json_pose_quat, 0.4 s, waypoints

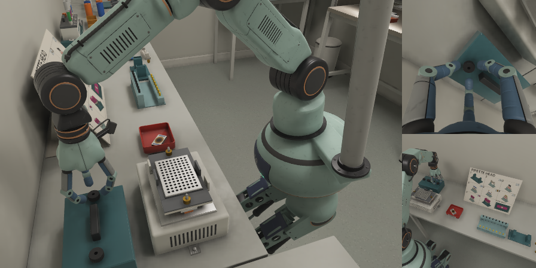R 514 218 99, 0 0 -100, -36 93 0, 37, tips 0 -27 146, 23 13 147, -23 13 147. Base. Camera 343 715 587, -12 -80 -59, -99 15 0
{"arm": {"position": [0.514, 0.218, 0.099], "rotation": [0.001, -0.182, 0.983, -0.001], "gripper": 0.037, "thumb": [0.000, -0.027, 0.146], "index": [0.023, 0.013, 0.147], "middle": [-0.023, 0.013, 0.147]}, "base": [0.000, 0.000, 0.000]}

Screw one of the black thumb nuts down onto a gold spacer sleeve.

{"arm": {"position": [0.515, 0.218, 0.084], "gripper": 0.038, "thumb": [0.000, -0.027, 0.147], "middle": [-0.023, 0.014, 0.147]}}
